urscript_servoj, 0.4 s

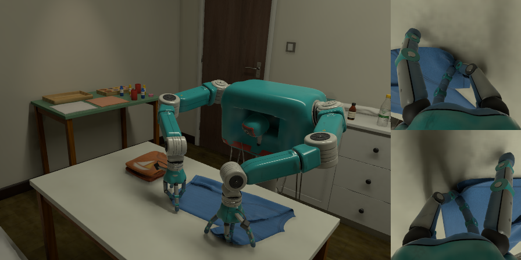R joints 86 28 -86 68 91 -75 -85, 544 -90 14, 2 0 -100, -80 61 -2, 0, tips 0 -5 124, 85 0 117, 0 7 123, -75 0 122. L joints 82 35 -82 59 -88 78 57, 589 200 18, 0 1 -100, 95 30 0, 0, tips 0 4 125, 76 0 121, 0 -9 124, -76 0 121. Torso joints 372. Base. Camera 1281 646 655, -71 -62 -33, -66 75 3
servoj([1.5024, 0.4820, -1.4952, 1.1926, 1.5807, -1.3123, -1.4845]) # right
rq_move(255) # right
set_thumb([0.000, -0.005, 0.124]) # right
set_index([0.085, 0.000, 0.117]) # right
set_middle([0.000, 0.007, 0.123]) # right
set_ring([-0.075, 0.000, 0.122]) # right
servoj([1.4363, 0.6167, -1.4314, 1.0336, -1.5443, 1.3652, 1.0008]) # left
rq_move(255) # left
set_thumb([0.000, 0.004, 0.125]) # left
set_index([0.076, 0.000, 0.121]) # left
set_middle([0.000, -0.009, 0.124]) # left
set_ring([-0.076, 0.000, 0.121]) # left
set_torso([0.372])
set_base([0.000, 0.000, 0.0000])

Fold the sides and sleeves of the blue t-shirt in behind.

servoj([1.4961, 0.5151, -1.4826, 1.2449, 1.5748, -1.2921, -1.4724]) # right
set_thumb([0.000, 0.011, 0.114]) # right
set_index([0.085, 0.000, 0.118]) # right
set_middle([0.000, -0.013, 0.110]) # right
servoj([1.4718, 0.6464, -1.4381, 1.1111, -1.5445, 1.4130, 1.0501]) # left
set_thumb([0.000, -0.014, 0.113]) # left
set_index([0.075, 0.000, 0.122]) # left
set_middle([0.000, 0.014, 0.109]) # left
set_base([0.000, 0.000, 0.0001])
